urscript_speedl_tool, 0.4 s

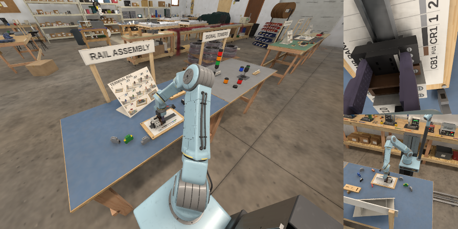R -69 600 607, 0 100 1, 63 1 -78, 35. Base. Camera 1522, 0 67 74, 100 0 0

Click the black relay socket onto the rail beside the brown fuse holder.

speedl(in_tool([0.000, 0.001, 0.028, -0.01, 0.00, 0.00]), a=5)
rq_move(254)
set_base([0.000, 0.000, 0.000])
